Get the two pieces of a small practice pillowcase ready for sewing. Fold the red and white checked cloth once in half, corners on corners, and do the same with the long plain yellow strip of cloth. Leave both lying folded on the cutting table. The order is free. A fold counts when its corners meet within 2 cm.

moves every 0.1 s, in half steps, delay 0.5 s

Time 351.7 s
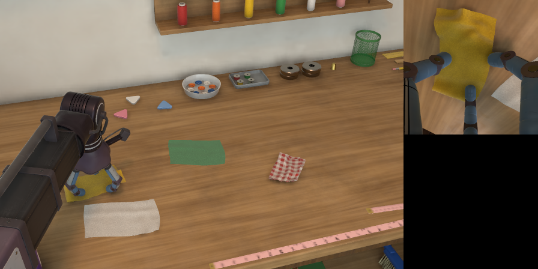C537 R438691452493597521517522404057t500462647i531517645m468518646e438631415

Ri508511503m494504501
hold
Ri508511503
Ri508512503
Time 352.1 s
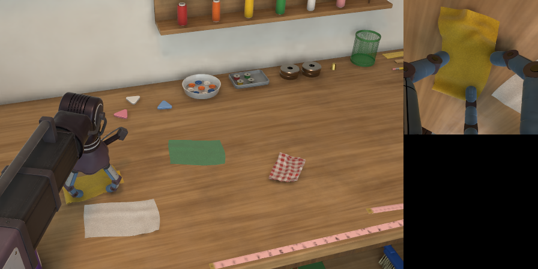C537 R437690452493597522521523405063t500459647i534518645m467520646e438631414

Ri508512504m496502501
Rt500498500i511514503m494503501
R496500502502498504500m493503501
R494500503502496504500t500496500i514516503m491505501
R492500501503494506500i514517503
R492500501t500496500i516518502m489506501
R494500501503496506500i516518502
R494500501503496506500t500496500i518520501m489507500
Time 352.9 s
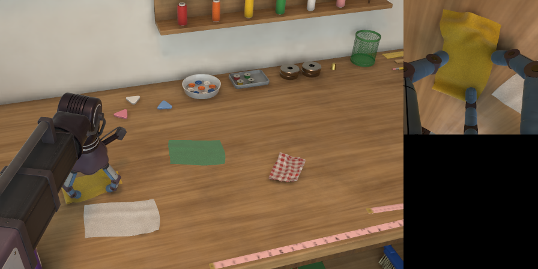C537 R437690452492597523523524406067t500458647i535519646m464521646e437631414

R492500501503496506500i518520501
R492500501503496506500t500496500i520521500m488508500
R494500501503496506500i520522500
R494500501503496506500t500496500i522523499m489508500
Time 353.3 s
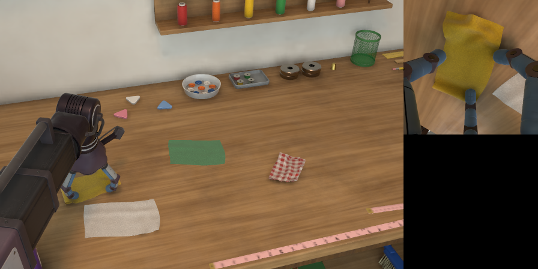C537 R436690452492597523525525406074t500454647i538520646m460523646e437631414

R494500501503496506500
Ri521523498m490508501
Ri521522498
R500500502503500508500i520522498
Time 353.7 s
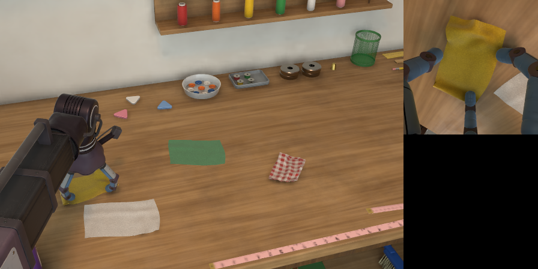C537 R434690452492597524528525407083t500450647i541523646m456525646e436631413

Ri520523498
Rm489508501
Ri520523497
R500502502t500498500i522524496m487509500
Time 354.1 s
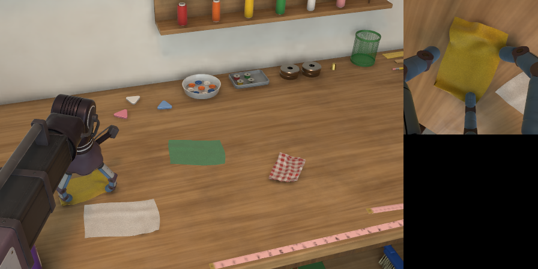C537 R433690452492597525531526408089t500446647i545525646m454526646e435631413

R498502502503500506500i522525496
R498500500503498506500m486510500
Ri522525496m485510500
R500500500505500509500m484510500
R502498500506502513500m484510499
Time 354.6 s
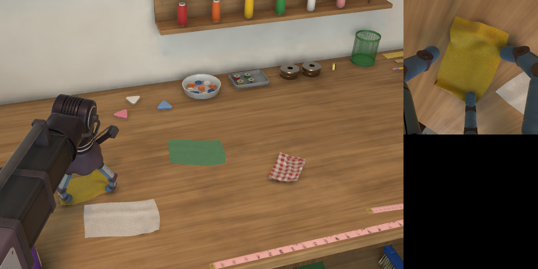C537 R433690452491596525531526409090t500446647i545525646m454526646e435631413

R504496500506502517500m484510499
R500504504500500500500t500501500m488509499
Ri519524497m496504499
Rm502500501
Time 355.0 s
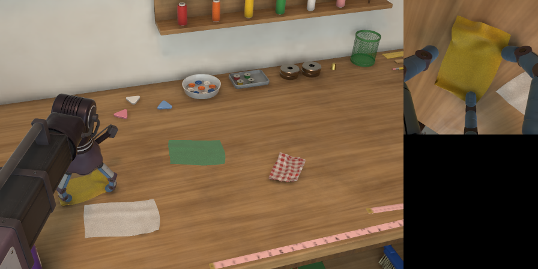C537 R433690452490596525532526409092t500444647i547526646m454527647e435631413

R505502505503502506500i517524497m505500502
Rm507499502
R501506506500500500500i516524497m509498502
Rm512498502
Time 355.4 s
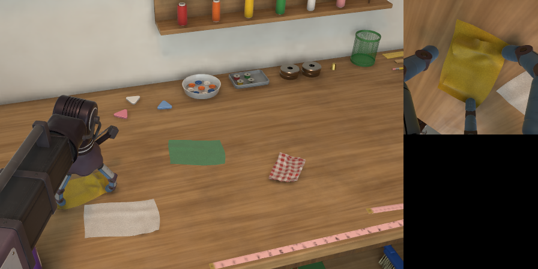C537 R433690452490596525532527409103t500445647i549527646m440533645e436631412

R503504506i514525498m513497503
Rm515497504
R507502507506502503500i511525498m516497504
Ri510525499m518496504
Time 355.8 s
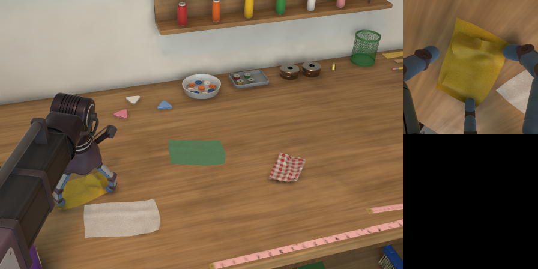C537 R432690452491597522533524409103t500445647i549526645m441532645e435631414

Ri509526499m520496504
R507500507508504503500i508526499m522495504
Ri507526499m524495504
R509502507i506526499m526494504
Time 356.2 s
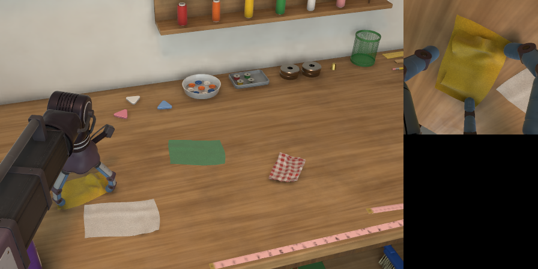C537 R432690451493598519534520408102t500445647i551526645m443531644e433631416

R511502507510506503500i505526499m528493504
Ri504527499m529493503
R511502507i503527500m531492503
Ri502527500m533492502
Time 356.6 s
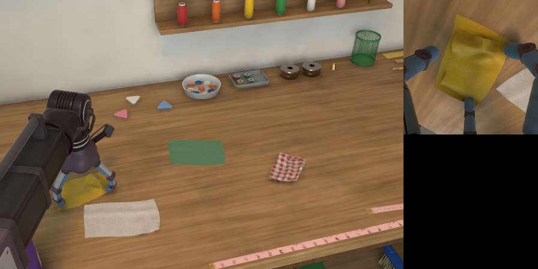C537 R432691451494598517535518408102t500445647i551526645m443531645e433631417

R503506508498500500500i502528500m535491502
Ri501528500m537492501
R503506508m538492500
Ri498528500m538491499
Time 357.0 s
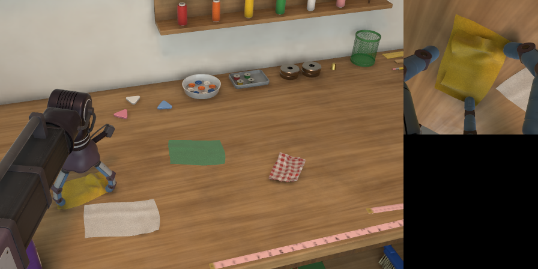C537 R432691451493598516534518408102t500445647i551525645m443530645e433631417

R509502505i496528500m538491499
R511492507i495528500m539491498e515490470
R511476507i493528500m539490498e515474470
R509456505i493525499m532492497e515458470
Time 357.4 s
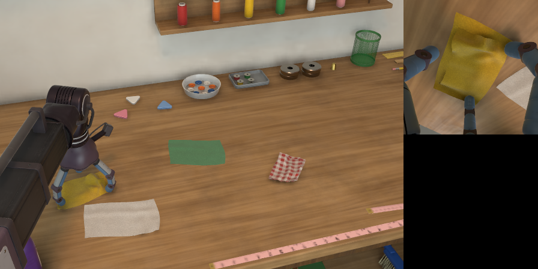C537 R431691451495599510536511407102t500445647i553526645m445530646e432631421

R502434496i495509499m493500501e513448472
R500426496i499482501m474506502e508444479
R498432500i501476501m472507501e503446488
R496434500i502480500m482505500e499446494
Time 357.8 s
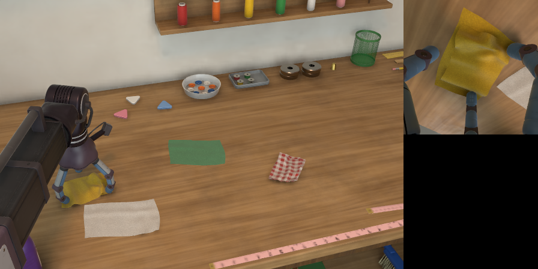C537 R432691452496599511536511407090t500445647i551537647m467525647e431630421

R498440500i501490499m491502499e498448498
R500454500m496501500e498454502
Ri500498500
R502492500
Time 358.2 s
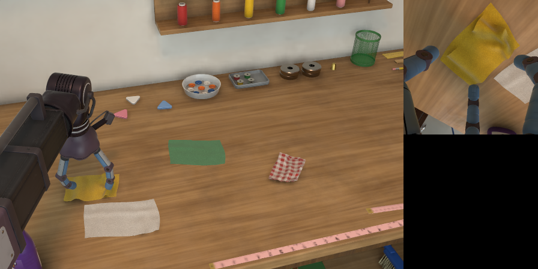C537 R433681452493599516534517408090t500445647i546543647m466524647e433622418

hold
hold
hold
R513502509498508500500t500499500i501500500
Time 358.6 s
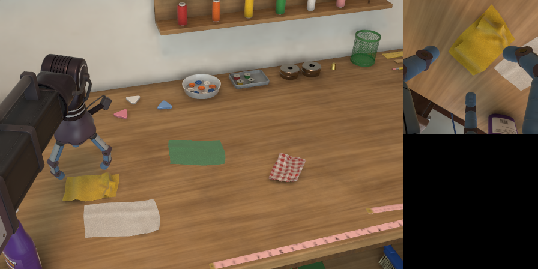C537 R432671452493599516534517408093t500445647i547528646m453527647e433612418

R528502519494518499500
R548504535488532497500
R559504541484538498500
R557504540486536498500
R544502529490528497500
